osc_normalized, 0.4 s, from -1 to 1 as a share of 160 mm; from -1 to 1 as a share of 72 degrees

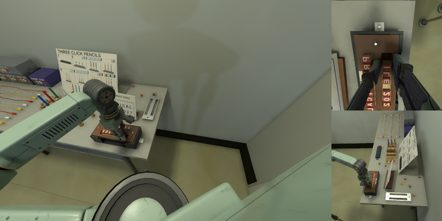R 571 39 862, 0 0 -100, -82 57 0, 24. Base. Camera 228 -32 1344, 61 -27 -75, -41 -91 0

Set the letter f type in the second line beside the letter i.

[0.147, -0.209, 0.292, -0.001, -0.002, 0.066, 0.50, 0.000, 0.000, 0.000]
